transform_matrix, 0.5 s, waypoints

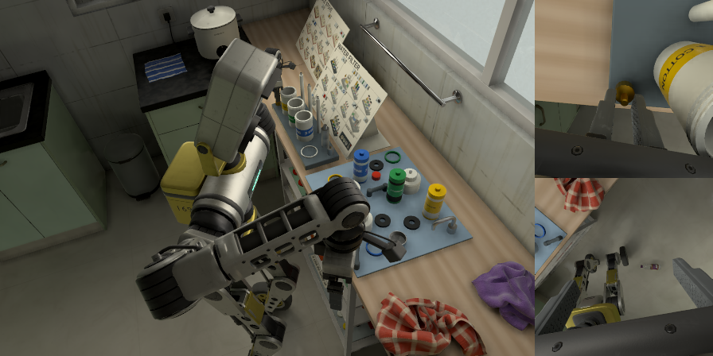R 368 -269 479, 0 0 -100, 0 -100 0, 110. L -59 760 71, 0 1 -100, 42 -91 -1, 20. Base. Camera 412 -639 1158, -26 63 -74, 96 26 -12
right matrix: 1.000 -0.001 0.001 0.368 -0.001 -1.000 0.000 -0.269 0.001 0.000 -1.000 0.479; gripper: 0.110
left matrix: 0.906 0.424 -0.001 -0.059 0.424 -0.906 0.007 0.760 0.002 -0.007 -1.000 0.071; gripper: 0.020
base: 0.000 0.000 0.000

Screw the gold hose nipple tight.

right matrix: 1.000 -0.001 0.001 0.368 -0.001 -1.000 0.000 -0.270 0.001 0.000 -1.000 0.479
left matrix: 0.024 1.000 0.003 -0.058 1.000 -0.024 0.002 0.760 0.002 0.003 -1.000 0.071
